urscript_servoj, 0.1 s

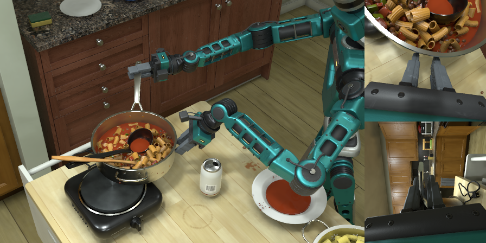R joints 76 -6 -75 35 -39 -11 7, 763 97 212, 88 48 1, 10 -16 -98, 13. L joints 53 59 -43 103 -124 77 42, 560 335 131, 59 -2 -81, 12 -99 11, 24. Torso joints 249. Camera 417 1428 1241, 9 -73 -67, -99 -15 2
servoj([1.3198, -0.1046, -1.3159, 0.6052, -0.6783, -0.1933, 0.1280]) # right
rq_move(220) # right
servoj([0.9311, 1.0357, -0.7464, 1.7998, -2.1586, 1.3364, 0.7339]) # left
rq_move(189) # left
set_torso([0.249])

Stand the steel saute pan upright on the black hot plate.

servoj([1.3584, -0.1034, -1.4405, 0.6780, -0.4562, -0.2796, 0.0573]) # right
rq_move(254) # right
servoj([0.9225, 1.0695, -0.7285, 1.7402, -2.1078, 1.2839, 0.6302]) # left
